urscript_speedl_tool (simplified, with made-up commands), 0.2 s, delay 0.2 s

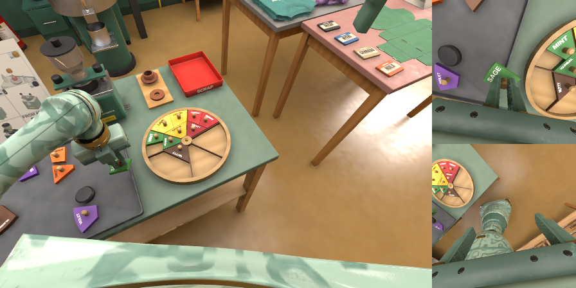R 220 111 223, 0 100 0, 100 0 -7, 110. L -269 502 252, 1 100 0, 87 -1 49, 13. Base. Camera 1396, 0 85 53, 100 0 0

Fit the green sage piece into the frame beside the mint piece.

right: speedl(in_tool([0.000, 0.000, 0.000, 0.00, 0.00, 0.00]), a=5)
right: rq_move(0)
left: speedl(in_tool([0.055, 0.170, 0.023, 0.00, 0.01, -0.28]), a=5)
left: rq_move(254)
set_base([0.000, 0.000, 0.00])
